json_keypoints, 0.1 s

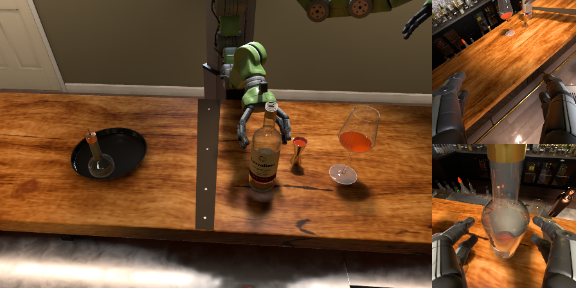R 608 -543 1253, 72 -45 -54, -52 -85 2, 98, tips 19 -57 146, 18 57 146, -18 57 147, -18 -57 147. L 673 224 1345, 27 -75 -60, -95 -12 -28, 126, tips 18 74 147, 18 -74 147, -18 -74 147, -18 74 147. Camera 1018 -1071 1851, -56 48 -68, 66 75 -1
{"right": {"points": [521.8, -489.7, 1317.0, 638.6, -492.6, 1251.8, 577.3, -593.7, 1253.8], "thumb": [18.9, -57.2, 146.2], "index": [18.4, 57.1, 146.4], "middle": [-18.4, 57.4, 146.6], "ring": [-18.4, -57.2, 147.0]}, "left": {"points": [640.2, 314.4, 1417.1, 603.4, 215.2, 1324.7, 742.5, 232.9, 1365.7], "thumb": [18.4, 74.0, 146.6], "index": [18.4, -74.1, 146.5], "middle": [-18.4, -74.1, 146.5], "ring": [-18.4, 74.1, 146.5]}}

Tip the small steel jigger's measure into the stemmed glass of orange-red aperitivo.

{"right": {"points": [496.6, -469.6, 1333.4, 612.8, -471.0, 1267.2, 552.4, -572.5, 1268.7], "thumb": [18.8, -57.3, 146.2], "index": [18.4, 57.4, 146.6], "middle": [-18.4, 57.0, 146.6], "ring": [-18.4, -57.6, 146.9]}, "left": {"points": [639.7, 314.9, 1417.3, 603.0, 215.6, 1324.9, 742.1, 233.4, 1366.1]}}
